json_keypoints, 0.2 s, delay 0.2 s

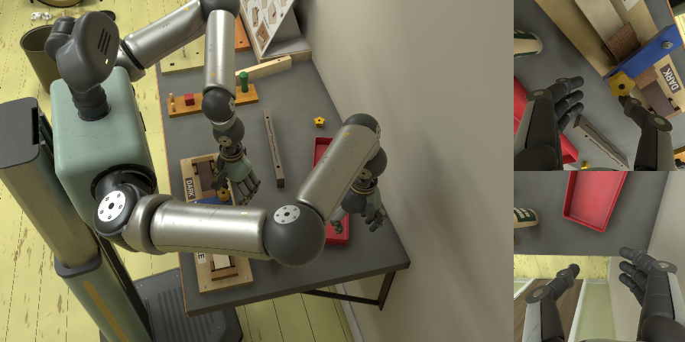R 561 -269 161, -1 1 -100, 100 -1 -1, 60, tips 0 -39 145, 23 38 147, 0 38 147, -23 38 147. L 329 -30 107, 0 0 -100, -64 77 0, 53, tips 0 39 145, 23 -31 146, 0 -32 147, -23 -31 146. Base. Camera 176 -827 1132, 17 63 -76, 95 -31 -5
{"right": {"points": [562.0, -270.6, 281.2, 521.5, -268.8, 161.4, 601.2, -269.4, 161.0], "thumb": [0.0, -39.4, 144.9], "index": [23.0, 37.5, 146.8], "middle": [0.0, 37.9, 146.5], "ring": [-23.0, 38.0, 146.6]}, "left": {"points": [329.1, -30.2, 227.4, 306.1, -1.9, 107.3, 352.6, -58.3, 107.4], "thumb": [0.0, 38.8, 145.5], "index": [23.0, -31.1, 146.4], "middle": [0.0, -31.9, 146.8], "ring": [-23.0, -31.4, 146.4]}, "base": [0.0, 0.0, 0.000]}

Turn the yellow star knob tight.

{"right": {"points": [562.5, -271.8, 280.5, 521.6, -269.8, 160.7, 602.1, -270.5, 160.3], "thumb": [0.0, -40.3, 144.9], "middle": [0.0, 38.4, 146.5], "ring": [-23.0, 38.4, 146.6]}, "left": {"points": [330.6, -63.6, 227.6, 311.5, -39.9, 107.4, 351.2, -88.0, 107.8], "thumb": [0.0, 28.8, 144.5], "index": [23.0, -30.9, 146.5], "middle": [0.0, -31.5, 146.8], "ring": [-23.0, -31.8, 146.3]}, "base": [0.3, 0.0, 0.000]}
